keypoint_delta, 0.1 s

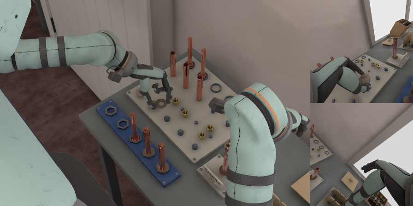R 190 729 488, 0 100 0, 80 0 61, 81, tips 13 -10 103, 18 89 104, 3 90 105. L -24 917 744, 23 87 -44, -92 5 -38, 15, tips 13 -19 105, 12 -56 106, 5 -37 58. Base. Camera 998, -3 78 63, 100 4 0

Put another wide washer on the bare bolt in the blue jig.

R500500500500501500500500500t500500500 L482458485500499499475500484t500494499i500505499m500500500 B500500500
